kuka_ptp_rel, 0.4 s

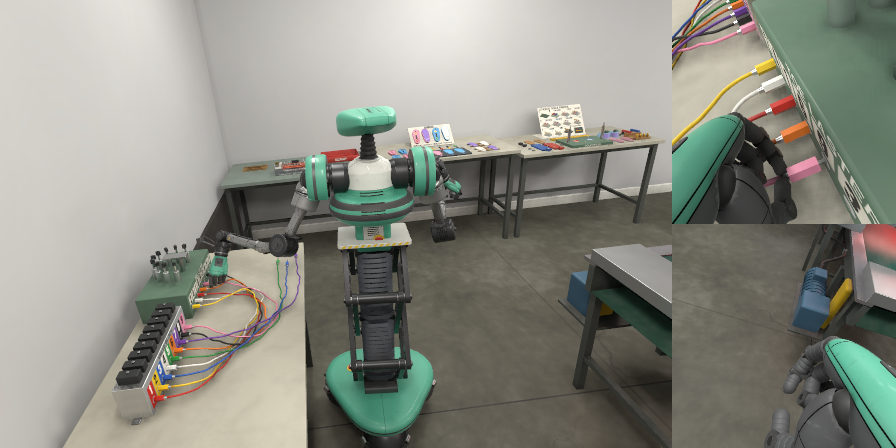R joints 3 15 15 131 -15 -114 79, 376 -411 1032, 32 10 -94, -6 -99 -12, 7, tips 18 31 106, 18 63 108, 6 43 74, -10 40 66, -22 39 60. L joints -16 24 62 80 -8 -97 130, 16 719 847, 7 33 -94, 99 10 11, 0, tips 16 -39 106, 19 -55 108, 7 -45 62, -10 -43 56, -22 -41 51. Torso joints 371. Base. Camera -1492 62 1766, 91 5 -40, 1 -100 -9

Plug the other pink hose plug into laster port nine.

R: PTP_REL {A1 -0.10, A2 0.01, A3 0.43, A4 -0.18, A5 0.31, A6 0.28, A7 -0.14}
R: GRIP(7.5)
L: PTP_REL {A1 -0.09, A2 -0.34, A3 0.08, A4 0.52, A5 -0.15, A6 -0.08, A7 0.02}
L: GRIP(0.5)
L: SET_thumb({thumb_x 1.2, thumb_y -5.2, thumb_z -5.5})
L: SET_index({index_x 1.5, index_y 4.0, index_z -6.3})
SET_base({forward 0.0, left 0.8, turn_left 0.01})
